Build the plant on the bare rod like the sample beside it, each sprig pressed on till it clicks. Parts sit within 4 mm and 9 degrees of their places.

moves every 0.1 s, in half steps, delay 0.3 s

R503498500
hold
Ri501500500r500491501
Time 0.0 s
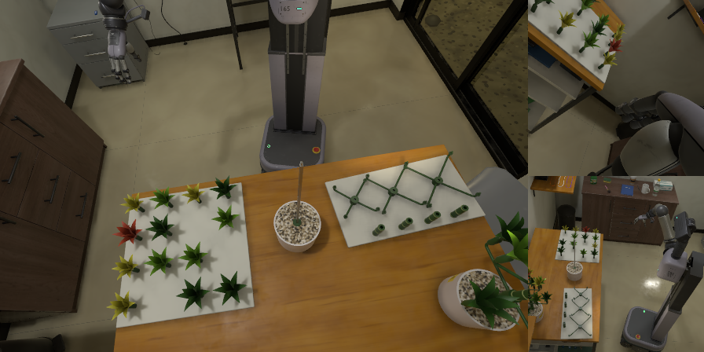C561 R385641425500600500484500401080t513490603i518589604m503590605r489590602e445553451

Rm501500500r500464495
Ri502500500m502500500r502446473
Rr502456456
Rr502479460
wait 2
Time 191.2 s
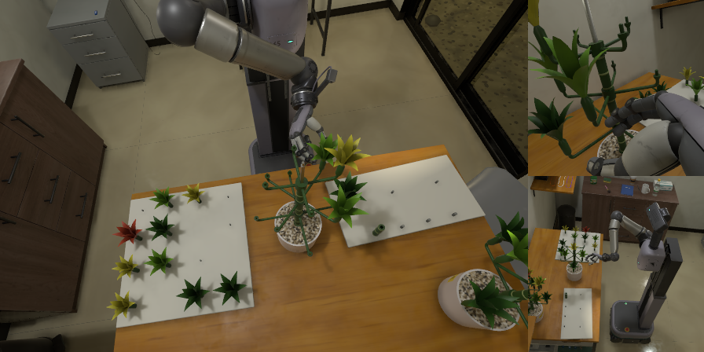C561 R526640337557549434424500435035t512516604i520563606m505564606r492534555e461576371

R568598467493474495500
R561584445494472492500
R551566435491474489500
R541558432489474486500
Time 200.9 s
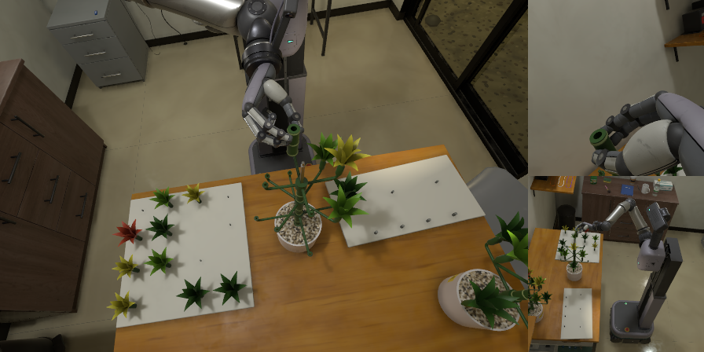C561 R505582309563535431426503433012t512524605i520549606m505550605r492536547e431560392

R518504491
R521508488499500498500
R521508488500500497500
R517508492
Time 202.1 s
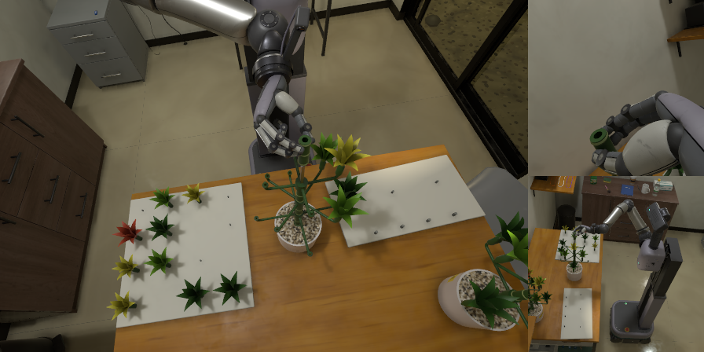C561 R509585306564535431426504433012t512524604i520549606m505550605r492536547e435561388

R501518502
hold
hold
hold
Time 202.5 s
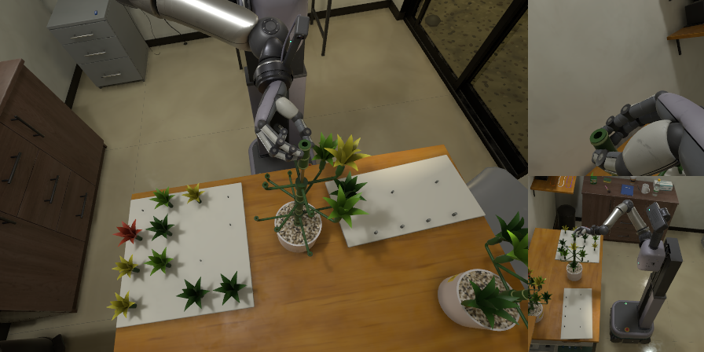C561 R509589307564535431426504433012t512524604i520549606m505550605r492536547e435562387

hold
hold
R504516502
R502536503
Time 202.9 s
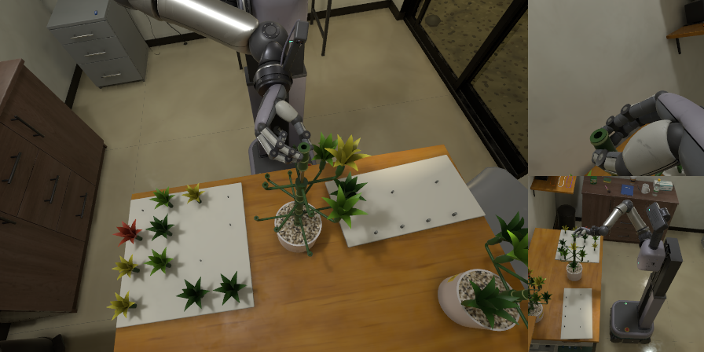C561 R509590307564535431426504433012t512524604i520549606m505550605r492536547e435562387

R502556503
R501562502
R501556502
R502542503
R502522503
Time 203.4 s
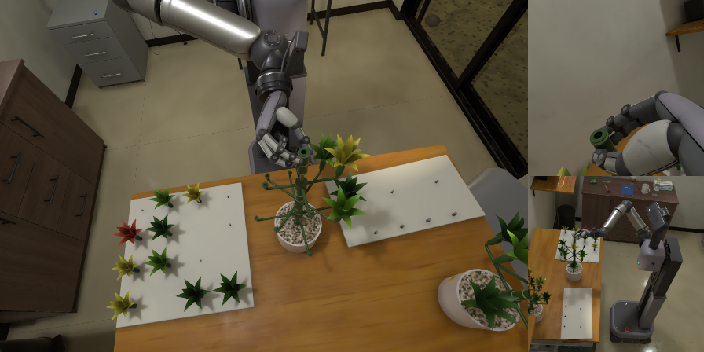C561 R509595307564535431426504433012t512524604i520549606m505550605r492536547e435564386

hold
hold
hold
Re495510497
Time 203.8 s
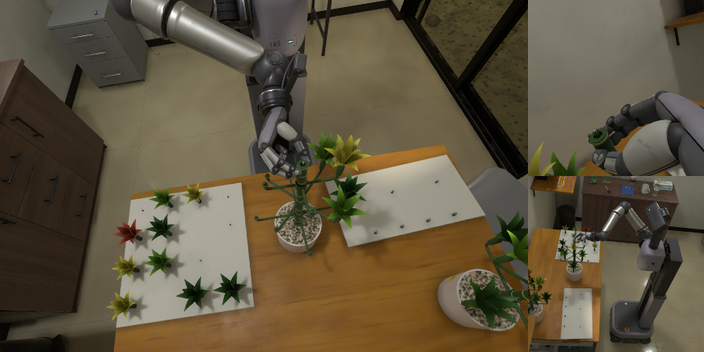C561 R509603307564535431426504433012t512524604i520549606m505550605r492536547e435567383

Re486530488
Re476554479
Re473568475
Re475576474
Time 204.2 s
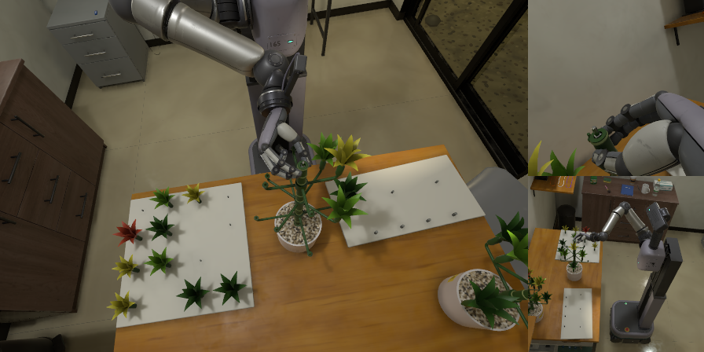C561 R509604307564535431426504433012t512524604i520549606m505550605r492536547e435567383

Re480574478
Re484574480
Re486572483
Re493566485
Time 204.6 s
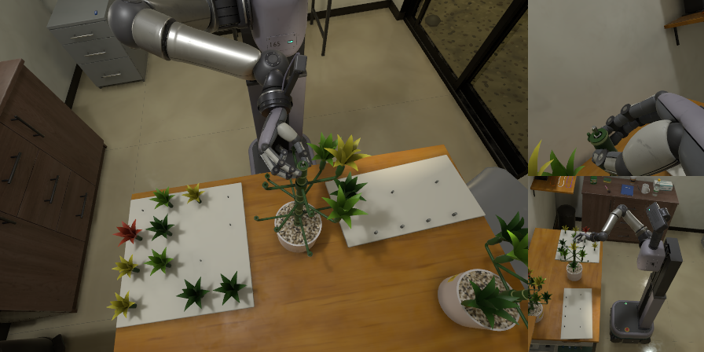C561 R509604307564535431426504433012t512524604i520549606m505550605r492536547e430581378

hold
hold
hold
hold
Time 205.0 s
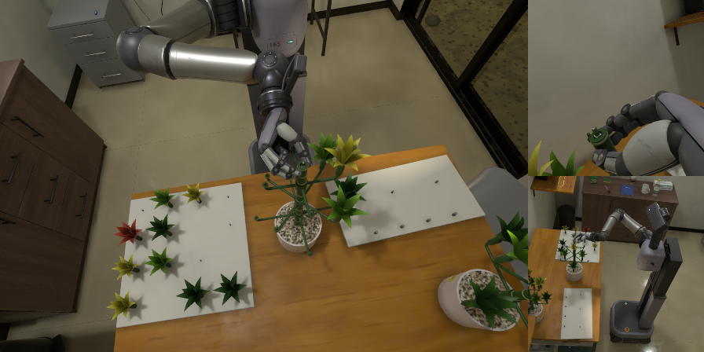C561 R509604307564535431426504433012t512524604i520549606m505550605r492536547e428592376

R502500503499500498500t501505499i499498499m500497499
R501498504t500501500i500499500m500499500
R491494515497500500500t500499500i500501500m500501500
R477486526t500497500i500503500m500503500
R453484534t500496500i500504500m500504500
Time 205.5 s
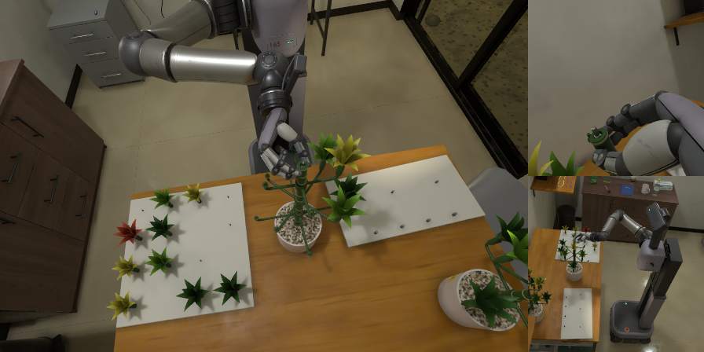C561 R509603307564535431426504433012t512524604i520549606m505550605r492536547e428592376

R432490536501502502500t500493500i500510500m500509500r500499502
R406510526502504503500t500496500i500509500m500508500r500499504
R391532510504506505500t500499500r500499504
R384554495504506505500r500499505
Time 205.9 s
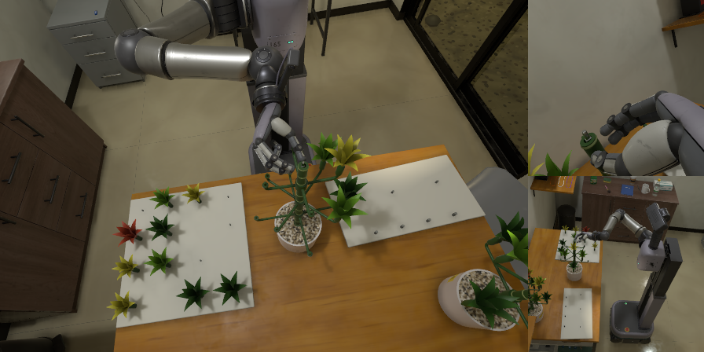C561 R504602311564534431426503433019t512521604i520552606m506553606r492536547e421592380

R388570487504508505500r500499504
R398584484504508505500r500499504
R408594483504510505500
R416604484504512505500
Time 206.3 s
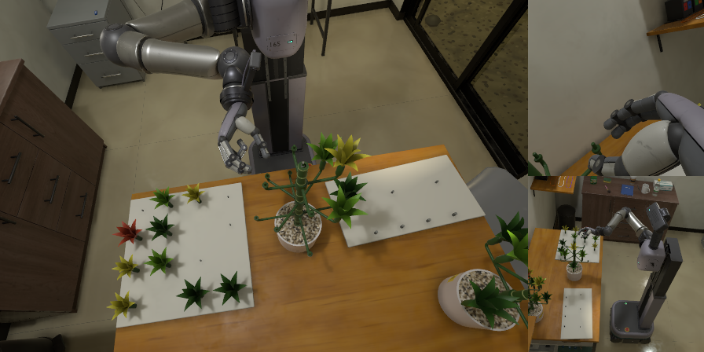C561 R484608312561536429423503436029t512518604i520560606m506560606r492535552e408597392

R423610489504514505500
R428614496504514505500
R428614503504516502500
R428612516504514502500
